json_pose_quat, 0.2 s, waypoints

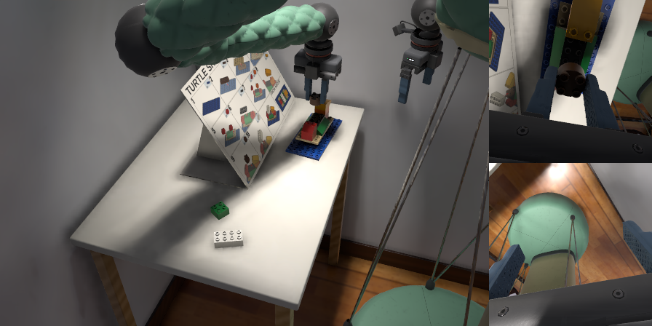R 320 -225 852, 0 0 -100, -1 -100 0, 110. L 509 -56 833, 0 0 -100, -96 -29 0, 30. Base. Camera -154 839 1548, 56 -52 -65, -71 -70 -5
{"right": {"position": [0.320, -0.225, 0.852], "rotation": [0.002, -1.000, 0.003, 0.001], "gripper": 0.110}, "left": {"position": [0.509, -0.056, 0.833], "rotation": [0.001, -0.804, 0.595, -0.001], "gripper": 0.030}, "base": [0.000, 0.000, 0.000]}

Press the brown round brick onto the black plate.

{"left": {"position": [0.505, -0.059, 0.819], "rotation": [0.000, -0.804, 0.594, -0.002], "gripper": 0.000}}
